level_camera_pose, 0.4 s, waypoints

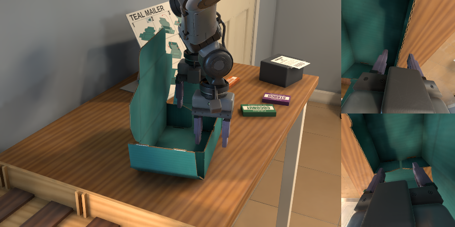R 70 523 1147, 1 100 -1, -97 1 23, 78. L 102 549 991, 0 100 0, 97 0 -23, 56. Base. Camera 1457, 0 43 90, 100 0 0
R518631537501600499403501523078 L526637498500600500597500477056 B500500500

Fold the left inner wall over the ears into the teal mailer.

R519632537501600499403502524078 L525629497501600501598500479056
